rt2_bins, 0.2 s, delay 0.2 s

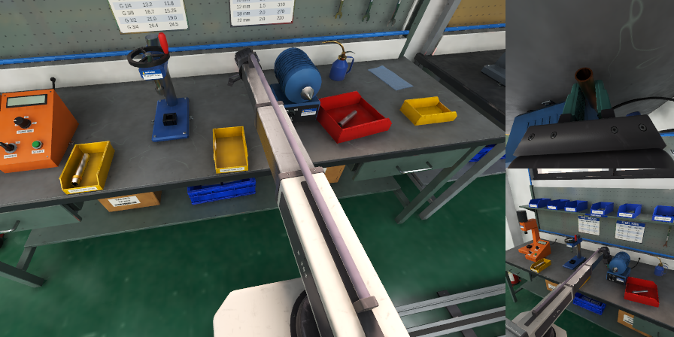R 934 -36 39, 9 -34 -94, 99 -10 13, 21. Base. Camera 31 156 617, 63 -11 -76, -18 -98 0

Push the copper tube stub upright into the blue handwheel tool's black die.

0 128 128 136 129 128 128 255 128 128 128
